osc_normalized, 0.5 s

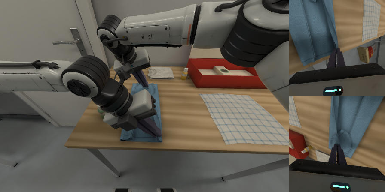R 539 -4 887, 30 -35 -89, 3 93 -36, 3. L 306 -40 857, -1 -55 -83, -2 -83 55, 5. Base. Head 0 43. Camera 153 0 1168, 73 0 -68, 0 -100 0

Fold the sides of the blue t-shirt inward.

[-0.001, 0.119, -0.147, -0.080, -0.036, 0.025, 0.99, 0.000, 0.036, -0.040, -0.147, 0.003, 0.000, 0.90, 0.000, 0.000, 0.000, 0.000, 0.000]
